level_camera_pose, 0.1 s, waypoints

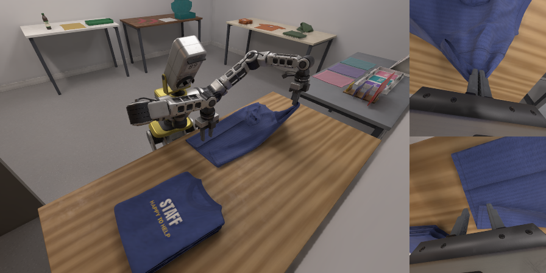R 24 637 737, 0 100 0, 76 0 65, 40. L 503 539 919, 5 100 -7, 76 0 65, 3. Base. Camera 1540, 1 65 76, 100 -2 0
R506659434500600500576500565040 L626635480505600493576500565003 B500500500

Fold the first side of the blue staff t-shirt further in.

R506660434500600500576500565040 L638645466508599489576501565001
